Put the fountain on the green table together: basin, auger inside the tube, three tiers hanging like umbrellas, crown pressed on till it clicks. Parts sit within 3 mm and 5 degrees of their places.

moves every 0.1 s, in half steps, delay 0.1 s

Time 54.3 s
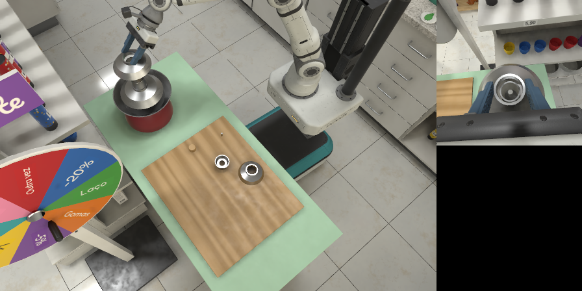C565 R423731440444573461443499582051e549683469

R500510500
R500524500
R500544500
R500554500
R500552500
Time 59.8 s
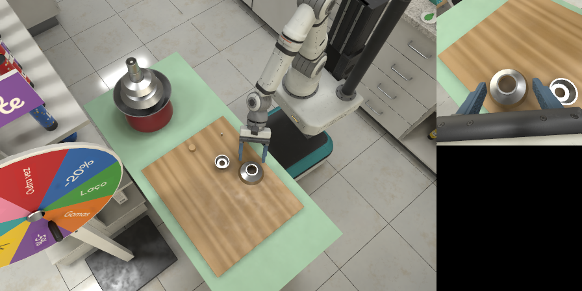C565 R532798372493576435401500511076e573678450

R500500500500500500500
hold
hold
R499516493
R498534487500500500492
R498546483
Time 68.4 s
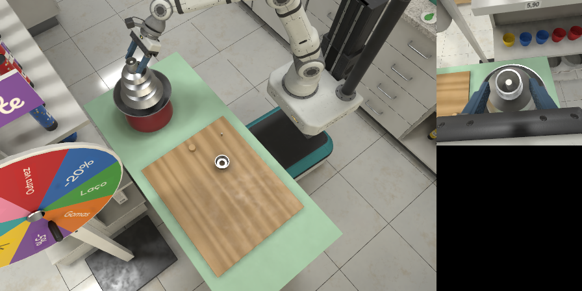C565 R426741442446575463443500582065e550683469

R567498483500494500500
R579520466500490500503
R585536451500488500500
R582548443500486500500
R580554439500484500500
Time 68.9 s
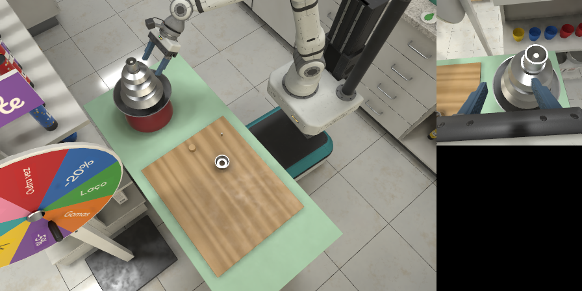C565 R443741437447575460439500579073e565677469

R578558438500484500505
R577560437500482500500
R575562437498482499500
R573562436498480499500
R573564436498480499505
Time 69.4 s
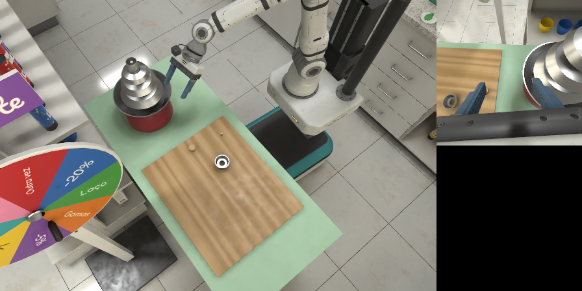C565 R463756421453575453428499570078e574675468

R571564435500480500500
R570566436500480500500
R569566435500480500500
R569568435498480499505
R567568434498480499500
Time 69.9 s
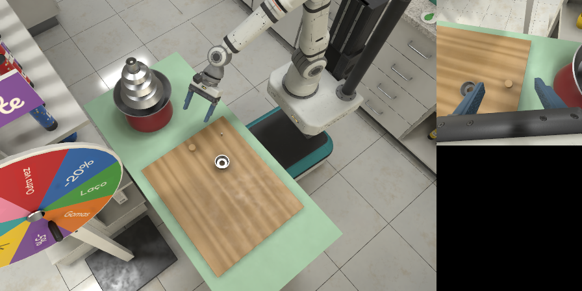C565 R482774403462575445417499556087e574675464

R567570434498478499500
R564570435500478500500
R561572436500480500500
R557572440498482499500
R548568447498484499500
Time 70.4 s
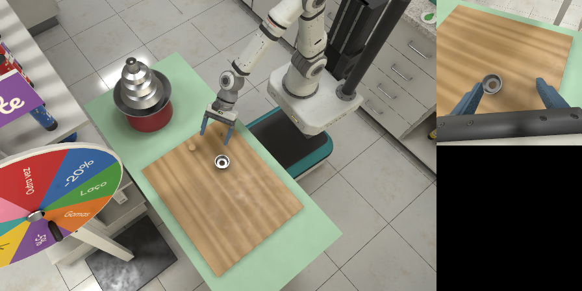C565 R499791387473575439408500540088e566678455

R531554460498488499500
R517540473500492500500
R507520488
R502508497
hold
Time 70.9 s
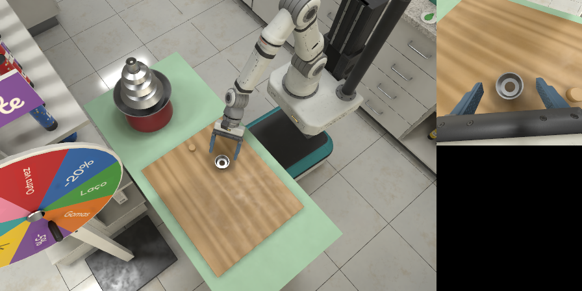C565 R505802380478575438406500533088e560682448

hold
hold
R498516495
R497534489499500502490
R495546484
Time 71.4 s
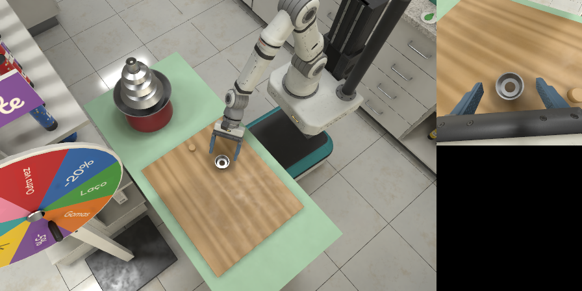C565 R505804379478575437406500533088e560682448

R495544484500500500486
R495534488
R496526491
hold
hold
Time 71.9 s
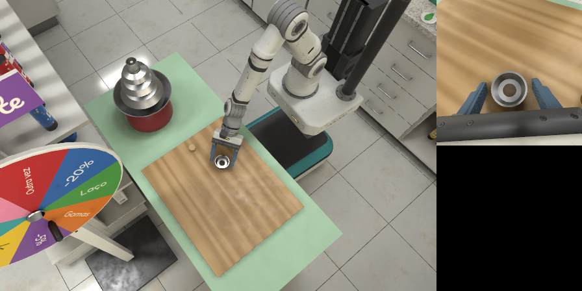C565 R504813376478575437406500533074e552687441

hold
hold
hold
R500502500500500500470
R500504500
hold
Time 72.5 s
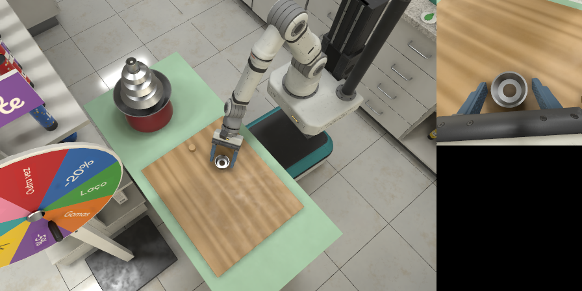C565 R504814376478575437406500533067e552688440

hold
hold
hold
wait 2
R500476500
R497448501
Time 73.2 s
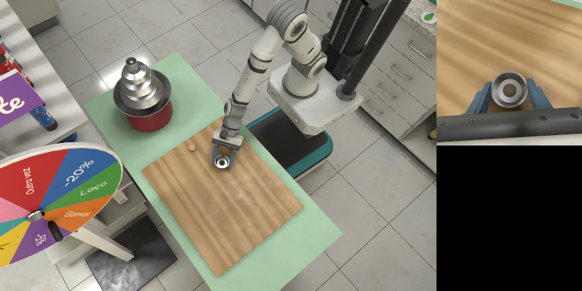C565 R504814376478575437406500533056e552688440

R491416508500502500500
R481402517500504500500
R470394525500508500500
R462394531500510500500
R454396536500512500500
